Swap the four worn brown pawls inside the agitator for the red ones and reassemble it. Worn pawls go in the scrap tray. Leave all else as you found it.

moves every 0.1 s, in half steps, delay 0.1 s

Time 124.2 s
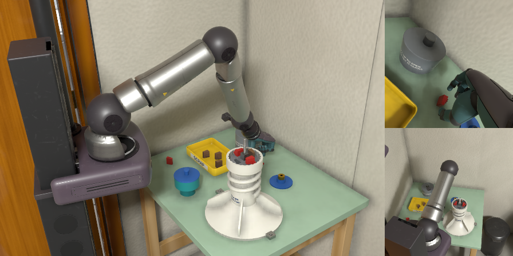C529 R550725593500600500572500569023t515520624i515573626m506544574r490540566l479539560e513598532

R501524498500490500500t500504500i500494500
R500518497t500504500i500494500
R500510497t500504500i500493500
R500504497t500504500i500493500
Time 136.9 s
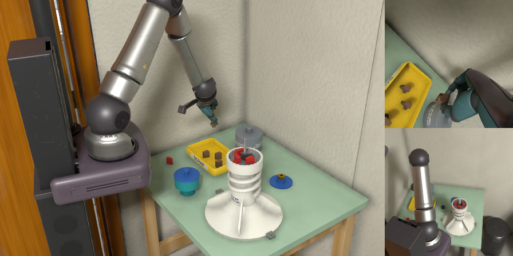C529 R508698614542589518457502590010t515529624i515562625m507546563r490543556l478542551e476568550

R474640540
R482624524
R490606510
R495580504
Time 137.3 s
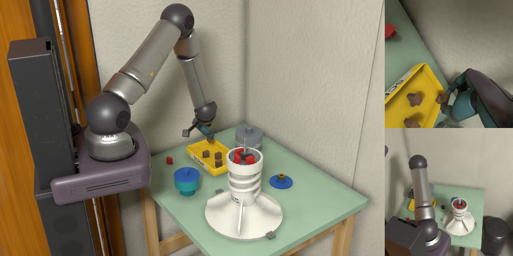C529 R504719621541587528443500582010t515529624i515562625m507546563r490543556l478542551e483587564

R498560499
R498536499
R500518497
hold
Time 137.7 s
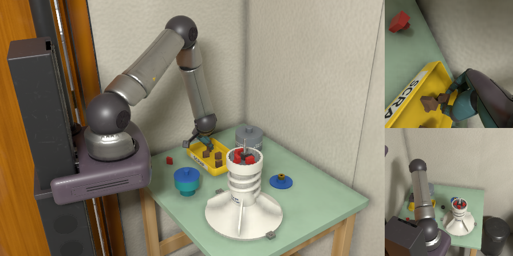C529 R504729621541587528443500582010t515529624i515562625m507546563r490543556l478542551e485597568

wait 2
Rt501510497i502490497
R500500497t501500500i500499500
R500498497t500498500i500502500
R500494497t500496500i500504500
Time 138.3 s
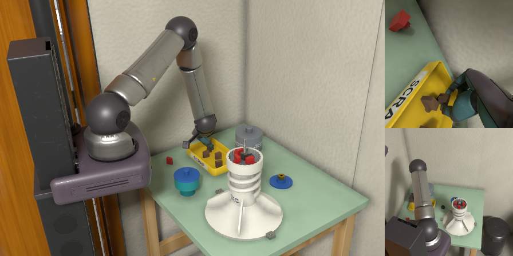C529 R504729621541586529443500582012t514527624i515563625m507546563r490543556l478542551e485598569

R500478497t500490500i500511500m500500502r500499502l500499501
R498458496500498500500t501490500i500512500m500498507r501496503l501497503
R490450493502490501500t501494500i500509500m500498507r500499505l500499504
R481450486500476503500i500503500m500499508r500499504l500499503
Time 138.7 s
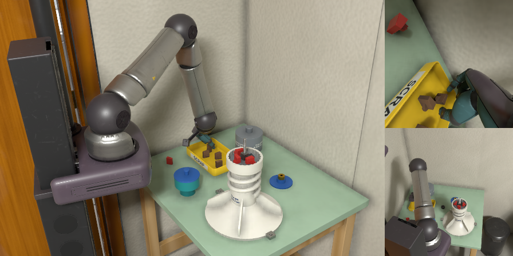C529 R504724621541586529442500582027t515518624i515575625m507544569r490540559l478540553e485594567

R451462469499452509500r500501505l500501504e510468473
R419470452495434514500m499500504r500499505l501499504e505474479
R391480436486428519500l501499504e486476495
R369486428475434524500r500500502
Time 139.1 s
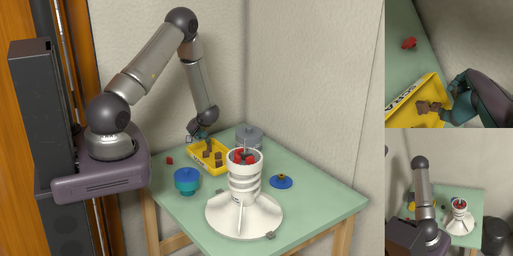C529 R496719617530588537425498566027t515518624i515575625m506544574r490541564l478540558e486590563

R364494429459450527500r500500501
R366500436446466527500r500500501
R387508448440482526500
R415516464443492521500
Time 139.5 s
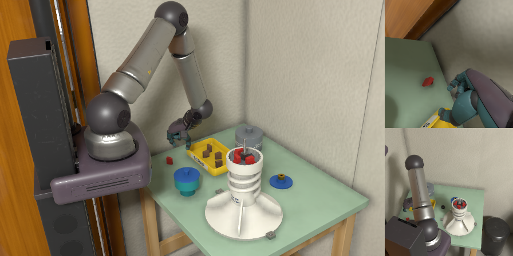C529 R475719606508597523410497544027t515518624i515575625m506543574r490540566l479539559e479586566

R448526480458498514500
R474534489
R489528495
hold
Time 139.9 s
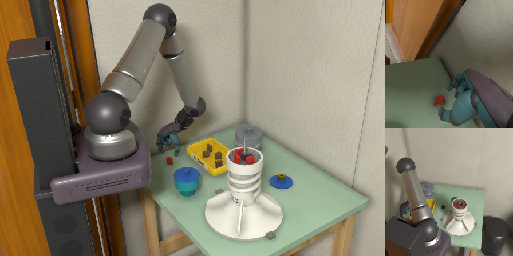C529 R466723602500600501409500542027t515518624i515575625m506543574r490540566l479539559e470589573

R497506498
hold
hold
R500508497500492500500t500505500i500495500
R500516497500486500500
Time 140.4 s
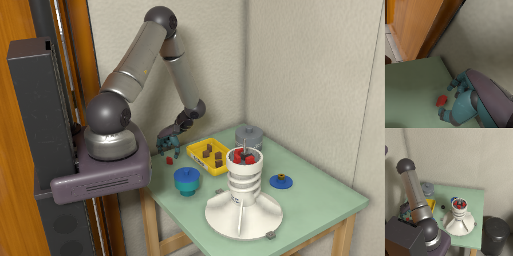C529 R466725602500600500409500542027t515518624i515575625m506543574r490540566l479539559e470591574

R500524497500484500500i500495500
R498524499t500504500i500495500
R498518496500494500500i500495500
R498510499t500503500i500495500
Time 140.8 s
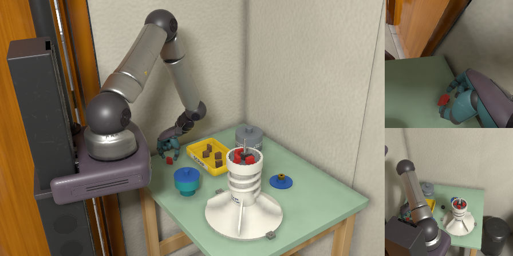C529 R466728602500600500407500536019t515523624i516570626m506543574r490540566l479539559e470594576

Rt500503500i500495500
R498502499t500504500i500495500
Ri500494500
Rt499504500i500494500
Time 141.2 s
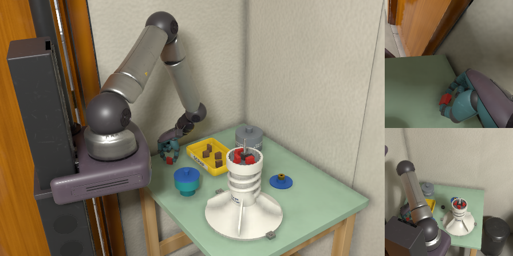C529 R466729602500600500406500535013t516526624i516564626m506543574r490540566l479539559e470595576

Rt500504499i500495498
Rt501512497i502488496m500500497r500500497l500501498
Rt502519494i503482493l501500497
Rt502520494i503482493r500500497
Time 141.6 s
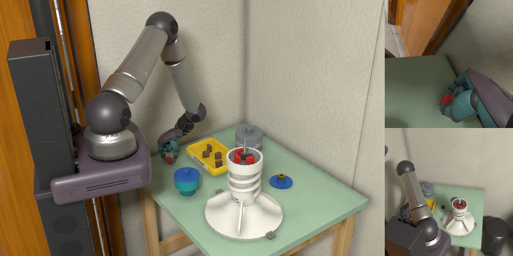C529 R466730602500600500406500535011t515527624i516562625m506544574r490540566l479539559e470595576

R500496497t502521494i503480493m500500497r500500497l501501498
R500478497m500500497r500500497l501500498
R504456495l500500498
R517422487500502500500m500500497r500500497l500500498
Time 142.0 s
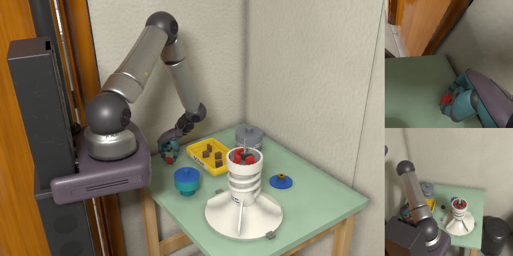C529 R466728602500600500406500535009t515528624i516562626m506544569r490540561l479540555e470593576

R533398475498504499500
R556384456498508499500i503480492m500500497r500501497l500501498
R574380442497512498500
R587384430496516499500m500500497l500501498
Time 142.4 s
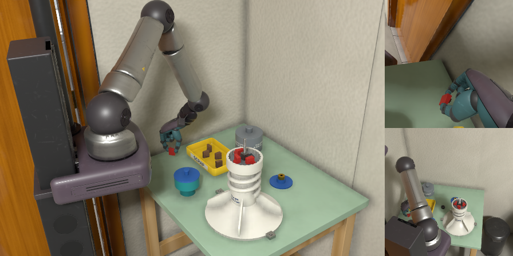C529 R471713598500600500407501537009t515528624i515561626m506544566r490541558l479540553e468580568

R595390423494518498500t502520494r499501498
R598396415496518499500
R600402412496518499500m500501498l500501499
R601408405496520499500r500502499
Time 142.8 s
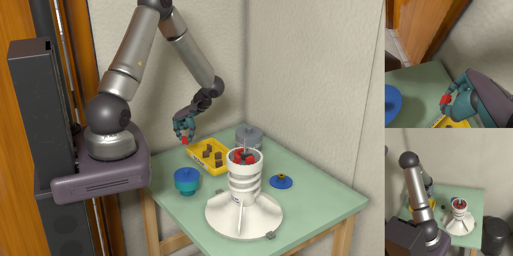C529 R486696586501600497411502546009t515528624i515561625m506544564r490542556l478541551e469569557

R603412402496522499500
R602416399496524499500
R603420394497524500500
R601424390498526499500
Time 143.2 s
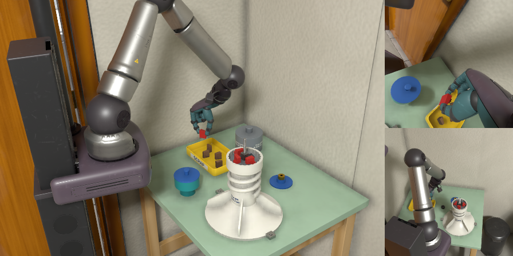C529 R500684573501600496416503554010t515528624i515561625m506545563r490543556l478542551e471565550

R600430385500528500500
R598434381502532501500
R596442377502534501500
R592450372504538501500
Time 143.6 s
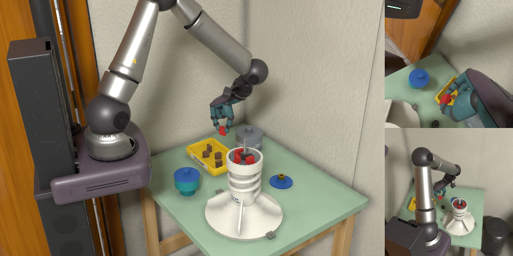C529 R516673556500600495425503566010t515528624i515561625m506545563r490543556l478542551e475562542

R585462371506538499500
R571482381506538499500
R554504401506534499500
R532526435
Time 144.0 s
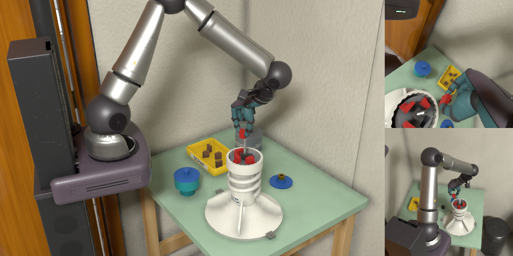C529 R530666537499600498440501580010t515528624i515561625m506545563r490543556l478542551e482562534

R517542463501512498500
R506546485
R499544494
R498530499
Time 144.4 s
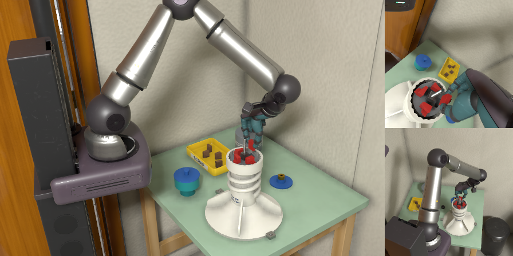C529 R535671529499600500449500586010t515528624i515561625m506545563r490543556l478542551e489566532

hold
R498506499
hold
hold
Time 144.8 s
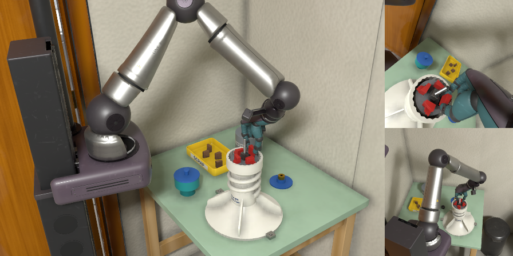C529 R535675529500600499449500586010t515528624i515561625m506545563r490543556l478542551e490567532

hold
R498500499
R497502500
R497504500
R497506500
R498508499
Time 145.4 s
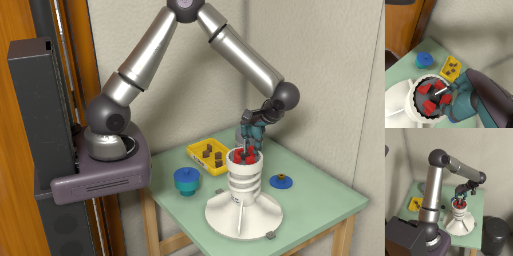C529 R535676529500600499449500586010t515528624i515561625m506545563r490543556l478542551e491568532

R498510499
R498512499
R498512499500500497500
hold
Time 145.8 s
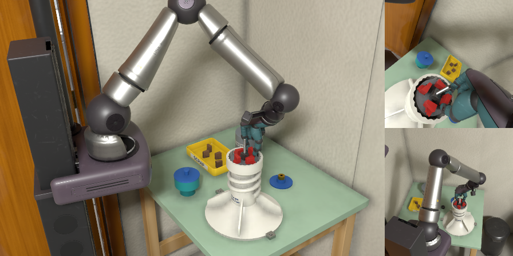C529 R535677529500600499449500586010t515528624i515561625m506545563r490543556l478542551e491568532

R498504499
R498502499500500500500
hold
hold
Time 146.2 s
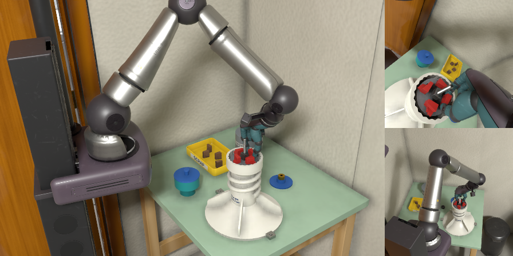C529 R535679529501600499449501586010t515528624i515561625m506545563r490543556l478542551e491569533

hold
R500498497t501510497i502490497
R500496497t500499500i500499500
Rt500498500i500502500
R498494499t500496500i499504500
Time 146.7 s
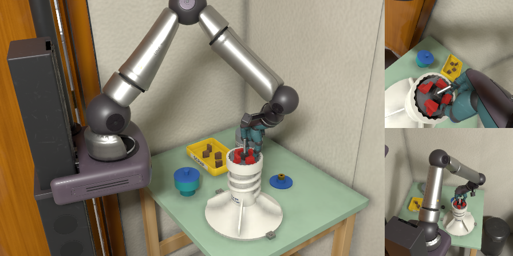C529 R535679529500600499449501586011t515527624i516562626m506545563r490543556l478542551e492569533

R498484499t500492500i499511500m500500502r500499502l500499501
R498474499m500497504r500496504l501497503
R498458499t500498500i500506500m500500505r500499505l500499504
R498448499m500500506r500499503l500499503
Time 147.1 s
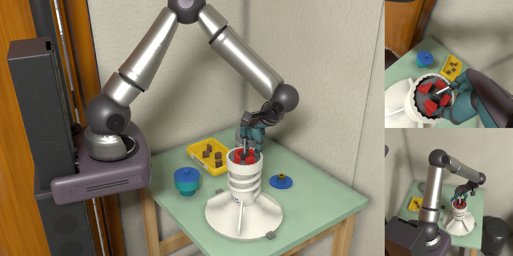C529 R535677529500600499449501586023t515520624i515571626m506544564r490542557l478541552e491568532

R498448499m500500506r500500506l501500506
R497454498m500500503
R498470499m500500502r500500505
Rm500500502r500500502l500500501
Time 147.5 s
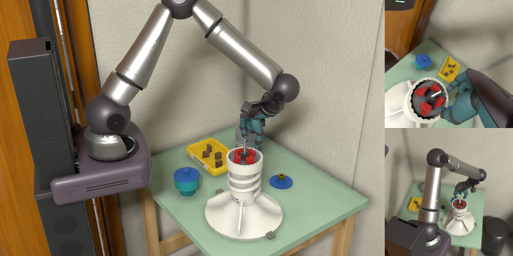C529 R535669529500600499449501586022t515521624i515573626m506543571r490540564l479539558e487564531

Rm500500502
Rm500500502
Rm500500502
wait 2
Rt500497501i501505501m500500505
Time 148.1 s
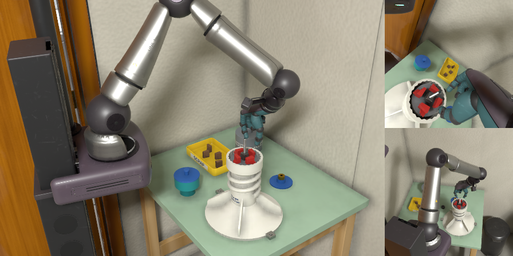C529 R535667529500600499449501586022t515521624i515573626m506543574r490540566l479539559e486564531

Rt500487502i501516502m499503521
Rt500475500i503523500m498524542
Rt500472498i506523498m499555545
Rt500479497i506518497m499554529
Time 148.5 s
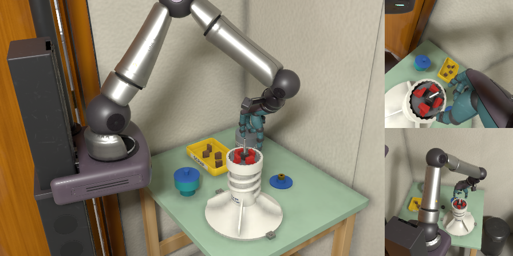C529 R535667529500600499449501586053t515504626i517591627m505553607r490540566l479539559e486564531

Ri506511498m502541509
Rt500496499m502518500
hold
R498498499500502500500t500505501i500495501m501494500
